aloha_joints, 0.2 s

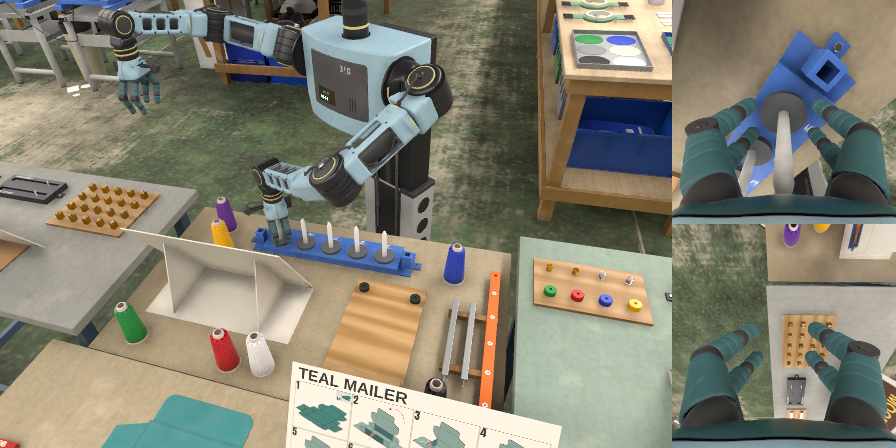R joints 117 80 -101 90 95 -106 -21, 435 -481 410, 0 0 -100, 86 51 0, 49, tips 19 -33 131, 19 33 131, -19 33 131, -19 -33 131. L joints 60 -7 -109 79 -118 72 -19, 296 -114 51, 0 0 -100, -42 -91 0, 56, tips 19 36 131, 19 -36 131, -19 -37 131, -19 37 131. Torso joints 830. Base. Camera 853 831 968, -49 -59 -64, -73 68 -7
[1.051, -0.126, -1.895, 1.385, -2.058, 1.259, -0.334, 0.50, 0.019, 0.036, 0.131, 0.019, -0.036, 0.131, -0.019, -0.037, 0.131, -0.019, 0.037, 0.131, 2.046, 1.396, -1.764, 1.569, 1.650, -1.843, -0.361, 0.44, 0.019, -0.033, 0.131, 0.019, 0.033, 0.131, -0.019, 0.033, 0.131, -0.019, -0.033, 0.131, 0.830, 0.000, 0.000, 0.000]

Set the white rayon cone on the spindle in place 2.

[1.123, -0.096, -1.840, 1.500, -2.014, 1.338, -0.299, 0.50, 0.019, 0.037, 0.131, 0.019, -0.036, 0.131, -0.019, -0.037, 0.131, -0.019, 0.036, 0.131, 2.046, 1.397, -1.764, 1.569, 1.650, -1.843, -0.360, 0.44, 0.019, -0.033, 0.131, 0.019, 0.033, 0.131, -0.019, 0.033, 0.131, -0.019, -0.033, 0.131, 0.830, 0.000, 0.000, 0.000]
